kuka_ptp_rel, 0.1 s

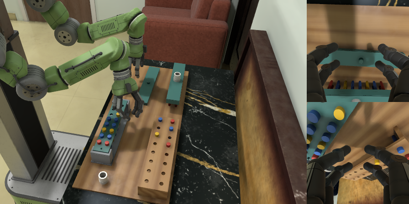R joints -31 -1 20 92 106 132 114, 476 -84 839, 27 -32 -91, 77 64 0, 23, tips 18 -20 147, 18 20 146, -18 18 146, -18 -18 146. L joints 4 -10 25 97 120 148 26, 426 223 823, 0 0 -100, 0 100 0, 71, tips 18 43 146, 18 -43 146, -18 -43 146, -18 43 146. Torso joints 724. Base. Camera 668 -792 1597, -11 72 -69, 98 18 4

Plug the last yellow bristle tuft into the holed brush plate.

R: PTP_REL {A1 2.42, A2 3.13, A3 -1.21, A4 -2.79, A5 2.25, A6 -2.89, A7 0.07}
L: PTP_REL {A1 0.00, A2 -0.07, A3 0.03, A4 0.07, A5 -0.02, A6 0.02, A7 -0.02}
L: GRIP(71.0)
